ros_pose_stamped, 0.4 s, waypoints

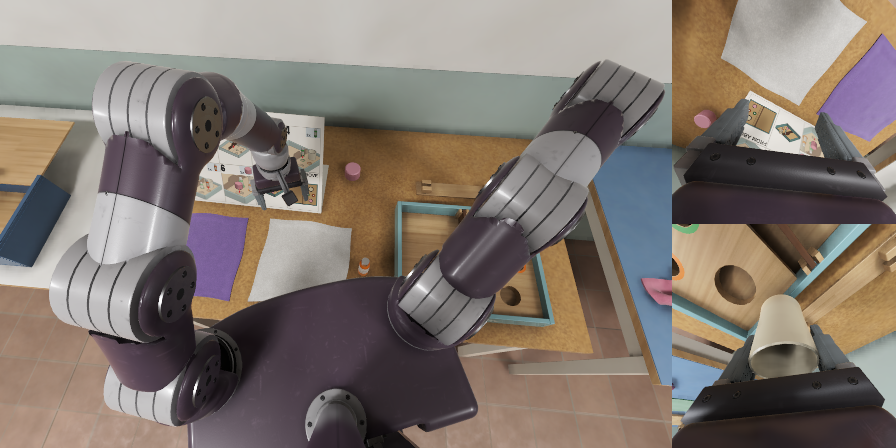R 322 -584 137, 17 -24 -96, 83 55 0, 71. L 414 8 217, 0 0 -100, 0 100 0, 94. Base. Camera 3 -19 872, 43 -11 -90, -25 -97 0
right_pose: {position: {x: 0.3216, y: -0.5839, z: 0.1368}, orientation: {x: 0.468, y: 0.871, z: -0.069, w: 0.133}}
right_gripper: {position: 0.0710}
left_pose: {position: {x: 0.4140, y: 0.0077, z: 0.2169}, orientation: {x: 0.000, y: -1.000, z: -0.001, w: 0.001}}
left_gripper: {position: 0.0940}
base: {forward: 0.0000, left: 0.0000, turn_left: 0.000}

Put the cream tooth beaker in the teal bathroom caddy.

right_pose: {position: {x: 0.2463, y: -0.5884, z: 0.1180}, orientation: {x: 0.530, y: 0.835, z: -0.079, w: 0.123}}
right_gripper: {position: 0.0611}
left_pose: {position: {x: 0.4140, y: 0.0078, z: 0.2170}, orientation: {x: 0.000, y: -1.000, z: -0.001, w: 0.001}}
